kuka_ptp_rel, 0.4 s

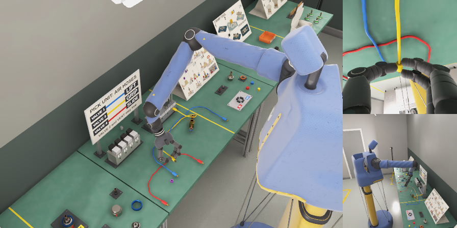R joints 87 29 -126 95 -55 22 -74, 609 -134 56, -44 16 -88, -62 -77 17, 7, tips 0 -17 159, 15 12 160, -15 13 160. Torso joints 908. Camera 312 1094 1699, 17 -68 -71, -97 -24 0

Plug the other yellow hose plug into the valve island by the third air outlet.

PTP_REL {A1 -1.34, A2 6.38, A3 6.25, A4 2.90, A5 2.24, A6 -2.29, A7 17.46}
GRIP(0.0)
SET_index({index_x 0.0, index_y -1.2, index_z -0.8})
